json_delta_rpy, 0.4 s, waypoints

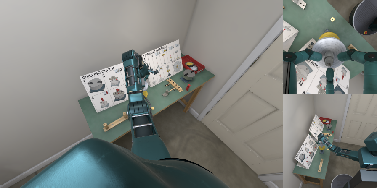R 449 443 247, -1 0 -100, -100 0 1, 40, tips 0 -28 136, 25 14 136, -24 14 137. Base. Head 46 52. Camera 82 54 825, 42 44 -79, 72 -69 0

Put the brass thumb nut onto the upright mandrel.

{"arm": {"position": {"x": -7.3, "y": -16.1, "z": 34.5}, "rotation": {"roll": 0.0, "pitch": 0.0, "yaw": 2.8}, "grip": 0.20, "thumb": {"thumb_x": 0.0, "thumb_y": 4.8, "thumb_z": -1.9}, "index": {"index_x": -5.3, "index_y": -2.7, "index_z": -2.3}, "middle": {"middle_x": 6.2, "middle_y": -3.0, "middle_z": -2.7}}, "base": {"forward": -0.1, "left": 0.0, "turn_left": 0.0}}
